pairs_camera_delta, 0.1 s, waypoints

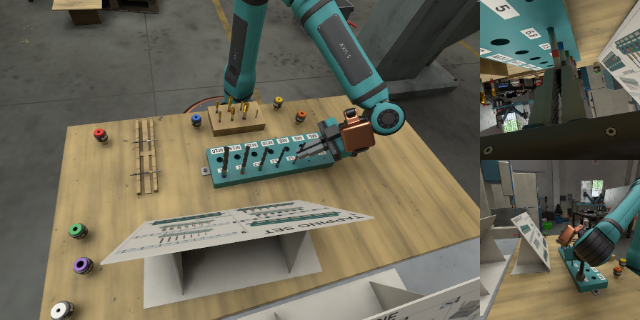R 175 -20 693, -87 40 29, 20 82 -53, 5. Camera 627, 11 -55 -83

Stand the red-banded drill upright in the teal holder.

position x=-1 y=+5 z=+9 grip=-5
